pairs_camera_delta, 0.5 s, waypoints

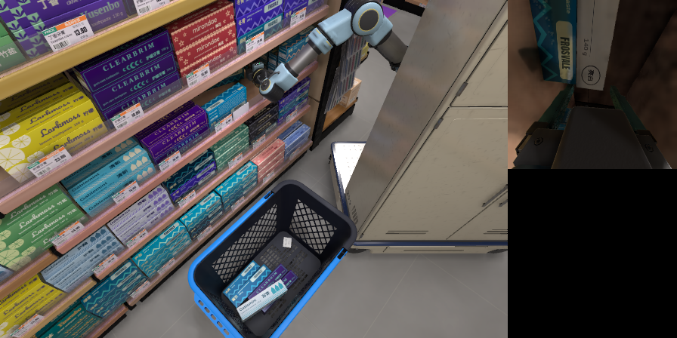R -34 -445 1203, -40 -68 61, -6 -65 -76, 69. Camera 1402, -1 -59 -81

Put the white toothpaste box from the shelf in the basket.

position x=-9 y=-3 z=+4 rotation rx=+0.0 ry=-0.1 rz=-0.1
